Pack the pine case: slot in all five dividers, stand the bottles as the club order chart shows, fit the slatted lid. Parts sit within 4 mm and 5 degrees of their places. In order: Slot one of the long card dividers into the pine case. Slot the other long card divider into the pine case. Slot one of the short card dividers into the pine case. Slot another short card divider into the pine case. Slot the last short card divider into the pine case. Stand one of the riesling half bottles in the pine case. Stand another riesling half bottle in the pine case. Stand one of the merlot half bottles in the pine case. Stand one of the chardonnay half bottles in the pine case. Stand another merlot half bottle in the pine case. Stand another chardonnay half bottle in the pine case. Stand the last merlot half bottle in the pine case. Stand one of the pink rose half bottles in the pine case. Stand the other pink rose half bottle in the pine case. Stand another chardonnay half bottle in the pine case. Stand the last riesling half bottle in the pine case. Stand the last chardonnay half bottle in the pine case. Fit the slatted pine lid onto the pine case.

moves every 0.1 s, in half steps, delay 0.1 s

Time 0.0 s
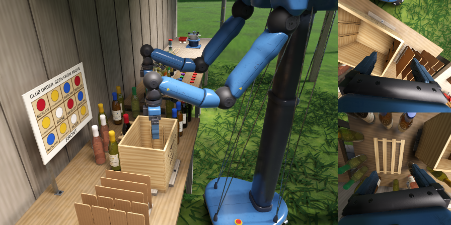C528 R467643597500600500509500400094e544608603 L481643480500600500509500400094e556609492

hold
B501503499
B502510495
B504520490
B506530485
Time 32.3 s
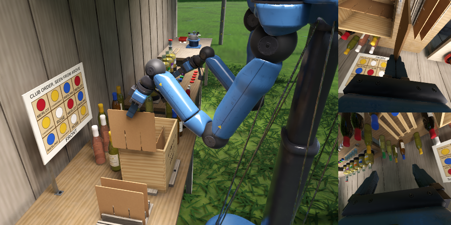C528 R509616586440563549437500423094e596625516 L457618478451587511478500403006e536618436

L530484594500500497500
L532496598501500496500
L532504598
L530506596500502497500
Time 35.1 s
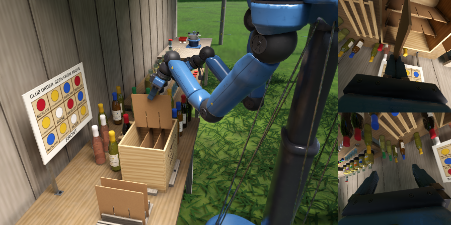C528 R509616586440563549437500422094e596625516 L474628532453587513477502403006e539608461

L509562497500500503500
L504562499501500501500
L503568500
L501578499
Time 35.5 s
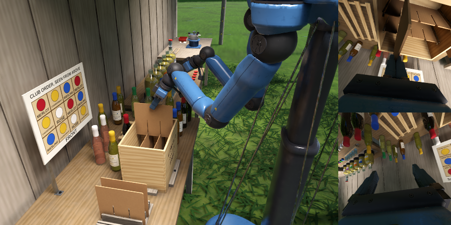C528 R509616586440563549437500422094e596625516 L475641532450586513478502403006e542612457

L500588500
L500596500
L500596500
L500590500
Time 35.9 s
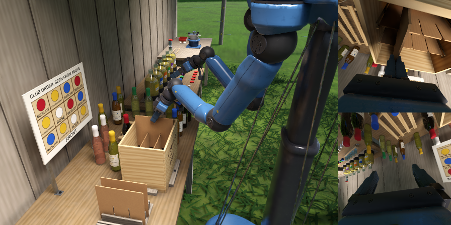C528 R509616586440563549437500422094e596625516 L476661532451586513478502403006e544614454

L500576500
L501562499
L501544499
L501530499
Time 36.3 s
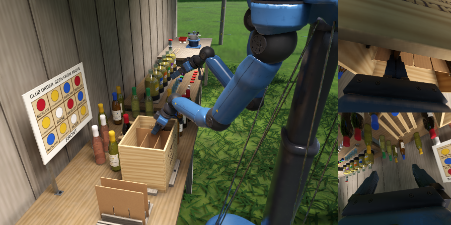C528 R509616586440563549437500422094e596625516 L475677532451586514478502403006e543613455

L500516500
L500506500500500500514
hold
hold
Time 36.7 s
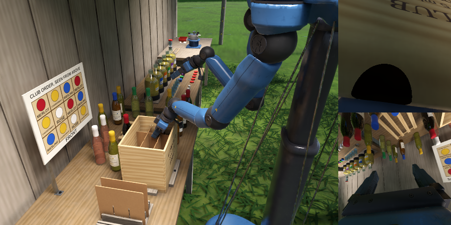C528 R509616586440563549437500422094e596625516 L476683532451586514477503403006e542612456

hold
L501500501
hold
hold
hold
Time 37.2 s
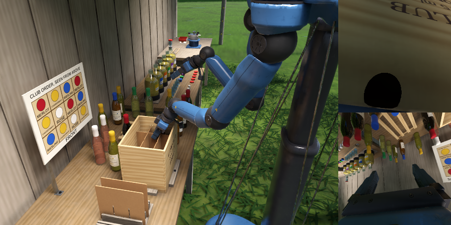C528 R509616586440563549437500422094e596625516 L476683532451586514477503403020e543612456

L500478500
L499456499
L499454499
L500460494500500500504
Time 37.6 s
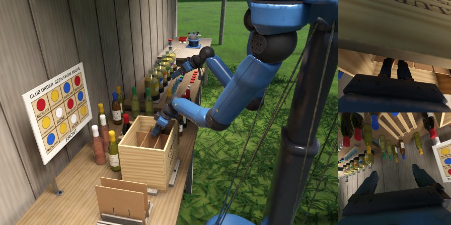C528 R509616586440563549437500422094e596625516 L476677532451586514477503403020e543613455

L495460480
L488460462
L482454439499500501500
L478448423
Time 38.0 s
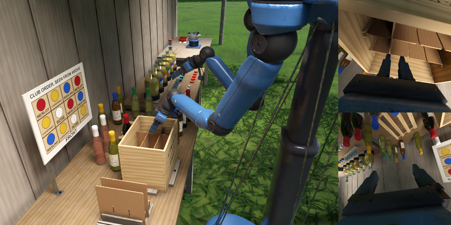C528 R509616586440563549437500422094e596625516 L474668526451586514477503403024e544616450

L475448415
L473454409
L473464406497498500500
L470474404
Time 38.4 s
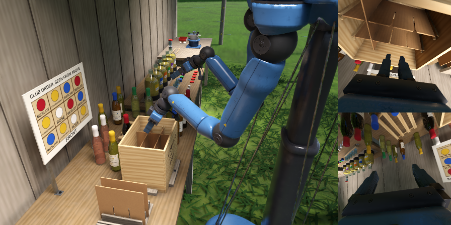C528 R509616586440563549437500422094e596625516 L468657506450586514477502403024e547620439

L468486402
L470500401
L470512401499500501500
L470520401
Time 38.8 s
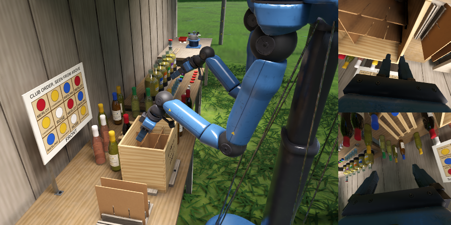C528 R509616586440563549437500422094e596625516 L462655484450586513478502403024e551623428

L471528402
L474534405
L474536408
L475536415497500500500
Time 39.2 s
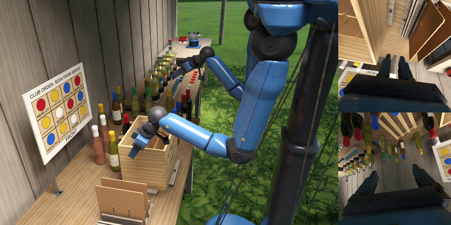C528 R509616586440563549437500422094e596625516 L456662462450586513477501403024e556624421

L478534426
L481528438
L488520453
L492514469
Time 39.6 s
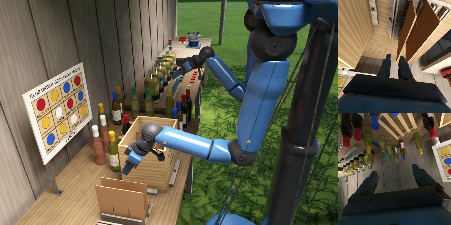C528 R509616586440563549437500422094e596625516 L451669447450586512477500403024e557625418

L495508483
L499502493
L500500497
hold
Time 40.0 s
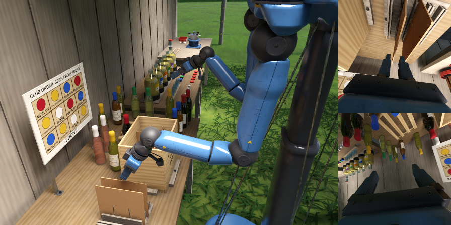C528 R509616586440563549437500422094e596625516 L450671443450586512477500403024e557625418

hold
L491516503
L484534504
L486542503
L490542501
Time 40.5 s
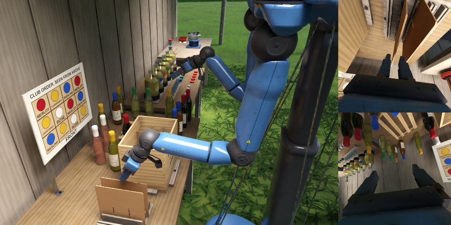C528 R510616586440563549437500422094e596625516 L448674444450586512477500403024e555624418

L494534500
L500524500
L501514501
L501506501
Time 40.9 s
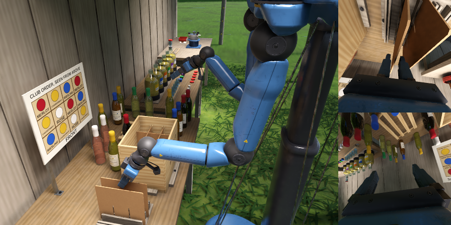C528 R509616586440563549437500422094e596625516 L447682444450586512477500403024e554624419

hold
hold
L500500500500500500476
hold
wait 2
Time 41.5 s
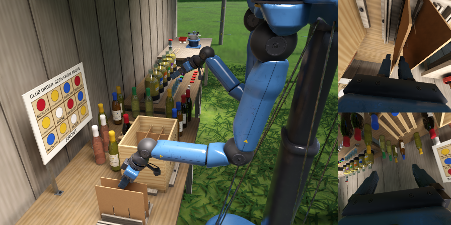C528 R509616586440563549437500422094e596625516 L447683444450586512477500403023e554624419

hold
hold
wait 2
L501476499
L501450499
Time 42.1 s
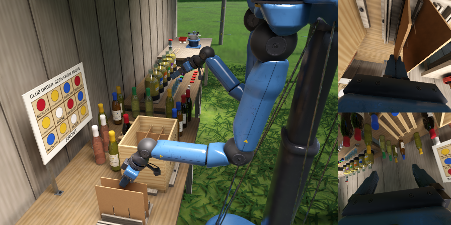C528 R509616586440563549437500422094e596625516 L447683444450586512477500403006e554624419

L501428501
L501410504
L505402517
L510404530
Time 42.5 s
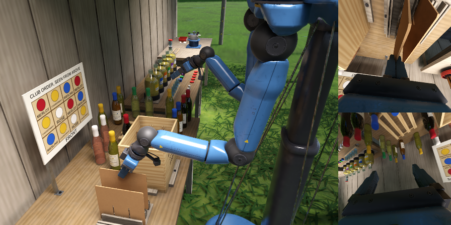C528 R509616586440563549437500422094e596625516 L447668444450586512477500403006e554624419

L515408541501500501500
L518412550
L521416555501500501500
L522418560
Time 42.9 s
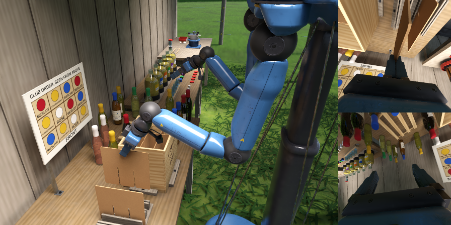C528 R509616586440563549437500423094e596625516 L451647453449585512477501403006e551624421

L523422564501500501500
L523422564
L522424562501500501500
L523426561
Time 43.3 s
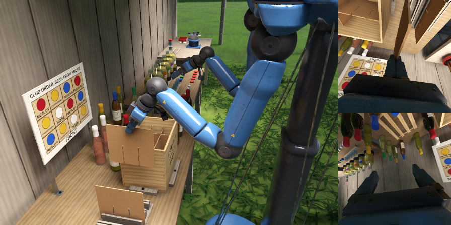C528 R509616586440563549437500423094e596625516 L456629467448585513478501403006e546622427

L522436557
L519450551501502501500
L517470545
L518486547501500501500
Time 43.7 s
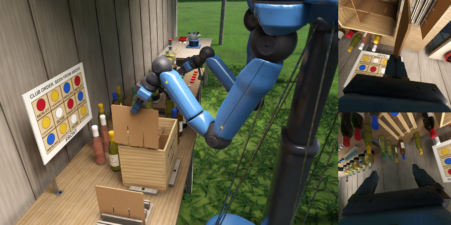C528 R509616586440563549437500423094e596625516 L460615479447584513477501403006e539619436

L522496560
L529504575501500501500
L533506585
L535508587501502504500
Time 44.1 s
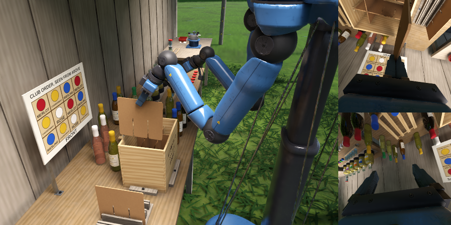C528 R509616586440563549437500423094e596625516 L465614493447583514478502403006e539617442

L530508577
L525506562
L518504544503500500500
L512502530
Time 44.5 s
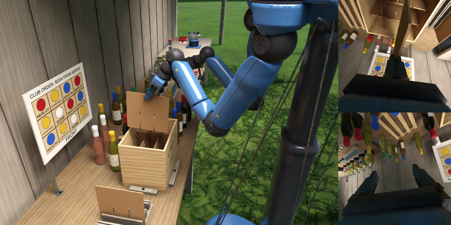C528 R510616586440563549437500423094e596625516 L472616510445582514477502403006e541615449

L505500517
L503500506
L501500501
hold
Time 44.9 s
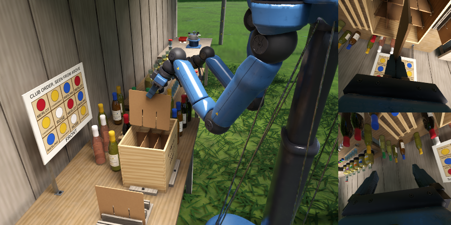C528 R509616586440563549437500422094e596625516 L474616514445582515477503403006e542614451

hold
hold
L501512499
L501524499499500501500
L500526500
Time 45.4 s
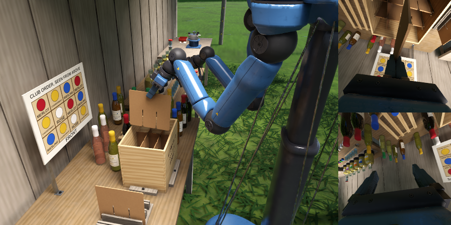C528 R509616586440563549437500422094e596625516 L474617515445582515477503403006e542615451

L500520500
L506512497
L509506497
L504510499500500497500
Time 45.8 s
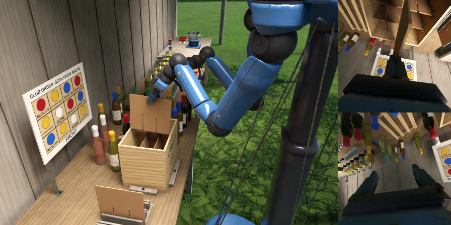C528 R509616586440563549437500422094e596625516 L474622514444582515477502403006e544616449

L497518500500500494500
L493528501499500493500
L491536503497500491500
L491548503
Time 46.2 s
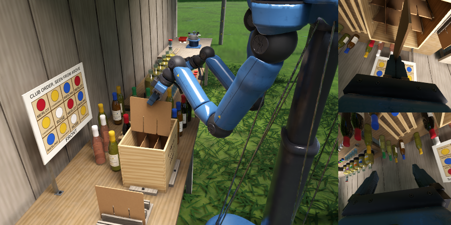C528 R509616586440563549437500422094e596625516 L474626514447583514477502403006e544616448

L491558503499500496500
L493560501
L497560500
L499570499
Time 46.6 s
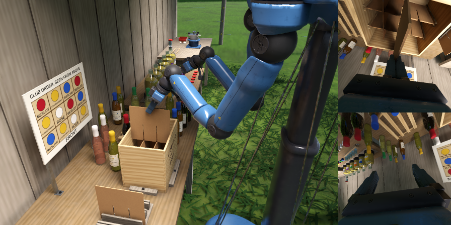C528 R509616586440563549437500422094e596625516 L472638515450586513477502403006e544617446

L500578500
L500588500
L500596500
L500594500
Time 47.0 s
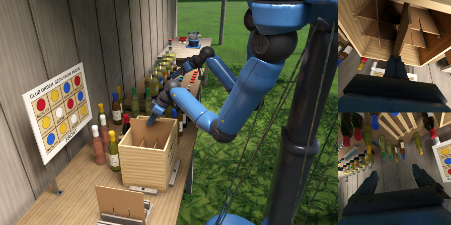C528 R509616586440563549437500422094e596625516 L472656515450586513477502403006e546619443

L501588499
L501576499
L501562499
L501544501
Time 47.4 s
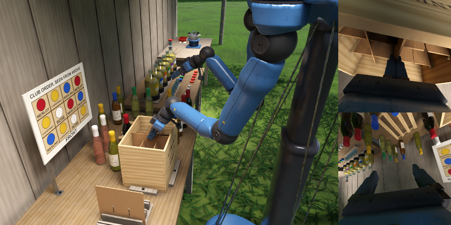C528 R509616586440563549437500422094e596625516 L472676515450585513477502403006e547619442

L501530501
L500516500
L501506499499500499514
hold
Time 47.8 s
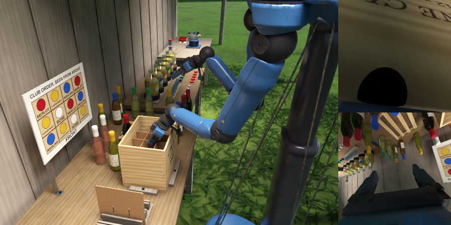C528 R509616586440563549437500422094e596625516 L471683515450585513477502403006e546619443

hold
hold
hold
hold
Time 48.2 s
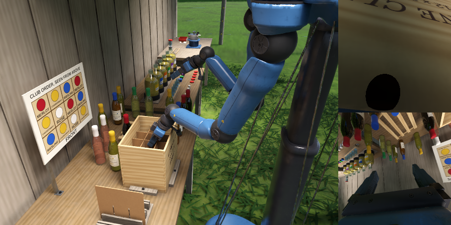C528 R509616586440563549437500422094e596625516 L472684515450586513477501403020e546619443

L500476500
L500454500
L499452499
L499458493500500500504
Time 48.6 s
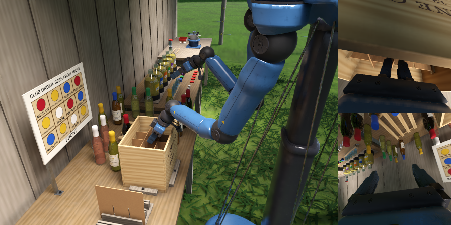C528 R509616586440563549437500422094e596625516 L472678515450586513477501403020e547619442

L493462476
L486460455
L479454433
L475452415
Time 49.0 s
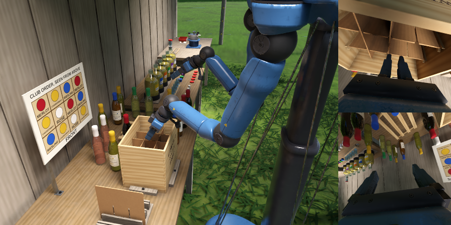C528 R509616586440563549437500422094e596625516 L470668508450586513477502403024e548621438

L473456406
L471462402
L470474401
L468486399
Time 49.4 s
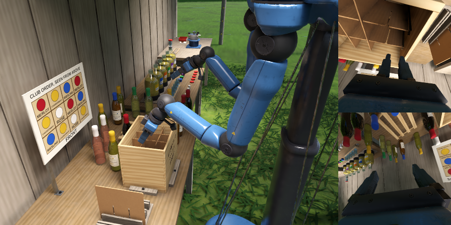C528 R509616586440563549437500422094e596625516 L464659487450586513477502403024e552623428

L467500398
L468512396
L470520398499498501500
L471526399
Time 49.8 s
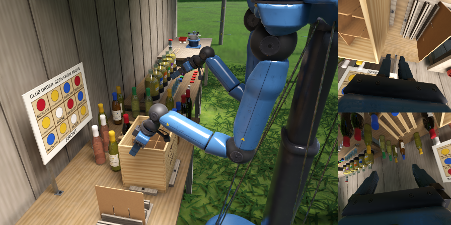C528 R509616586440563549437500422094e596625516 L457660464450586513477502403024e556624421

L471532402497500500500
L473532406
L477530419
L479526433
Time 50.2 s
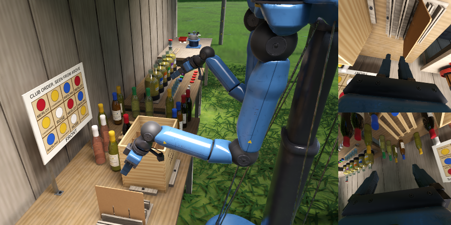C528 R509616586440563549437500422094e596625516 L451666442450586512477501403024e557625418

L485520450
L490514465
L495506480
L497502491
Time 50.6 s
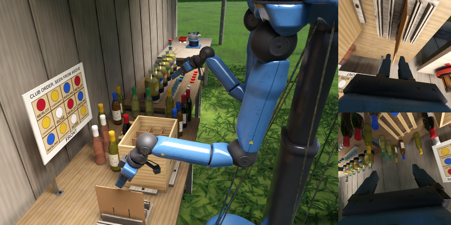C528 R509616586440563549437500422094e596625516 L448671432450586512477501403024e556625417

hold
hold
L493518501
L486536503
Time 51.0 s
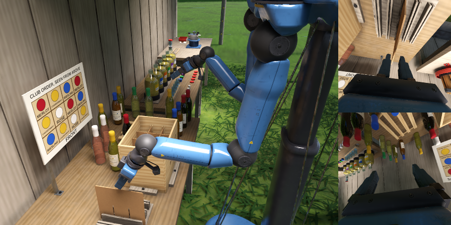C528 R509616586440563549437500422094e596625516 L447671432450586512477500403024e556624417

L486542503
L491542503
L496534501
L499524501
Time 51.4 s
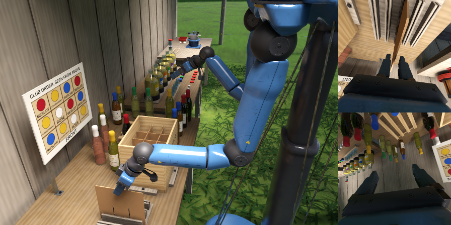C528 R509616586440563549437500422094e596625516 L444681432450586512477500403024e553624417

L500514500
hold
hold
L500500500499500501476
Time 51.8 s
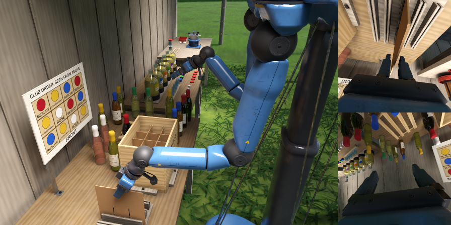C528 R510616586440563549437500422094e596625516 L444683432450586512477500403024e553624417

hold
hold
hold
hold
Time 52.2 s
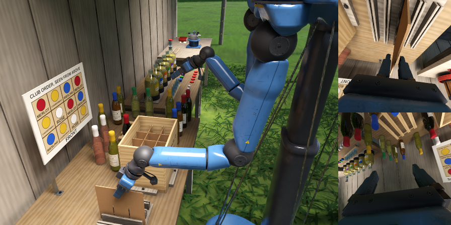C528 R509616586440563549437500422094e596625516 L444683432450586511477500403019e553624417

hold
hold
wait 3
L501476499
L500448500
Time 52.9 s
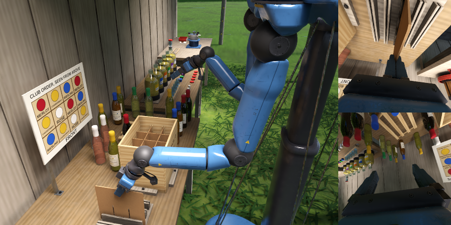C528 R509616586440563549437500422094e596625516 L444683432450586511477500403006e553624417

L500428500
L500414503
L506410514
L511412528
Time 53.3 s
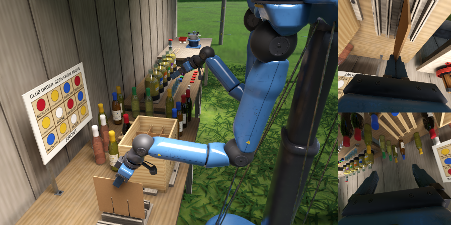C528 R509616586440563549437500422094e596625516 L444668432450586511477500403006e553624417

L518416544501500501500
L522420560
L526424570501500501500
L529424572501500501500
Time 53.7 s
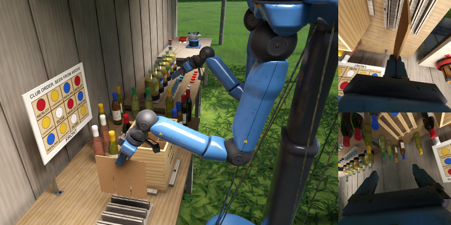C528 R509616586440563549437500423094e596625516 L448649442449585512477500403006e553624419

L528426574501500501500
L528428574501500501500
L529428575501502501500
L529428578503502503500
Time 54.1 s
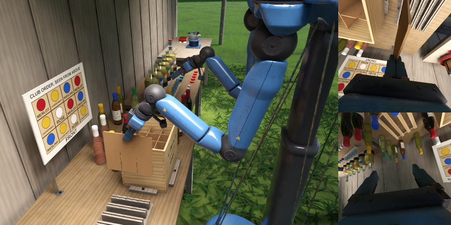C528 R509616586440563549437500423094e596625516 L455633458448584512478500402006e549623423

L530434579
L532440581501500501500
L533450585501500501500
L533464588503500503500
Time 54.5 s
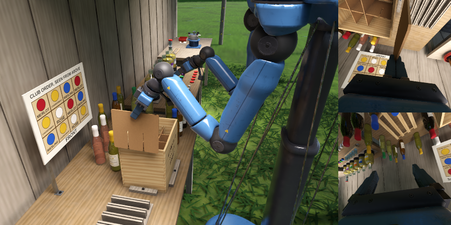C528 R509616586440563549437500423094e596625516 L460620473446583513477501403006e543621432

L532484581
L528500568
L519510548
L511514528501500501500
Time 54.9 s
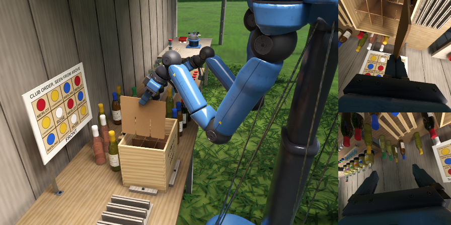C528 R509616586440563549437500423094e596625516 L468614494445582514478502403006e541618442

L504510513
L501506504
hold
hold
